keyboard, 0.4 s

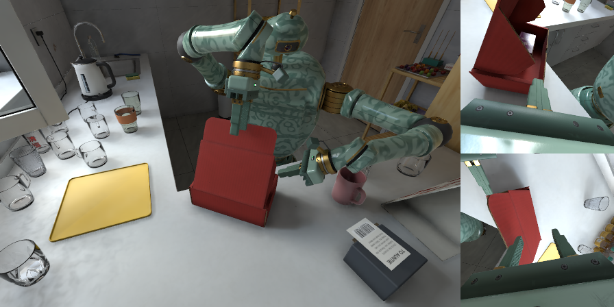R 20 285 474, -13 94 -31, -34 -33 -88, 58. L 159 464 498, -76 58 31, 37 -1 93, 0. Base. Camera 1369, 0 61 79, 100 1 0

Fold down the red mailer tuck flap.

R> d5 s2
